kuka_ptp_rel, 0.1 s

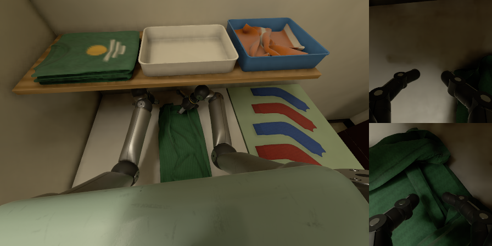R joints 25 -11 11 75 -69 -74 91, 628 -37 799, 28 45 -85, 87 -48 3, 32, tips 0 -25 145, 23 102 129, 0 24 147, -23 103 129. L joints 21 -4 -14 86 27 -79 66, 679 149 821, 47 -1 -88, -16 -98 -8, 29, tips 0 24 145, 23 -102 129, 0 -23 147, -23 -102 129. Torso joints 747. Base. Head -6 59. Camera 123 -7 1458, 51 -6 -86, -11 -99 0

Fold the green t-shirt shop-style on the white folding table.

R: PTP_REL {A1 -0.26, A2 0.34, A3 -0.44, A4 -0.15, A5 0.72, A6 0.57, A7 -0.46}
R: GRIP(31.2)
L: GRIP(29.7)
